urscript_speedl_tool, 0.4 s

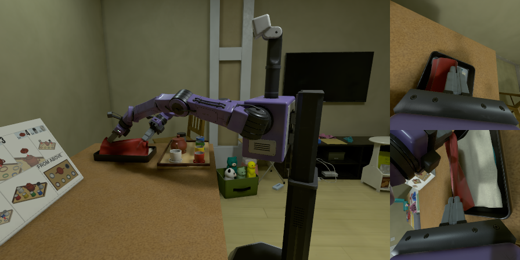R -270 305 1139, -54 62 -57, 1 68 73, 2. L -459 308 1142, -70 68 20, 1 -26 96, 2. Base. Camera 410, 0 22 98, 100 1 0

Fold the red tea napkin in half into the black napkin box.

speedl(in_tool([0.007, 0.024, -0.018, 0.04, -0.04, -0.08]), a=5) # right
rq_move(248) # right
speedl(in_tool([-0.007, 0.006, 0.001, 0.05, 0.03, -0.09]), a=5) # left
rq_move(248) # left
set_base([0.000, 0.000, 0.000])
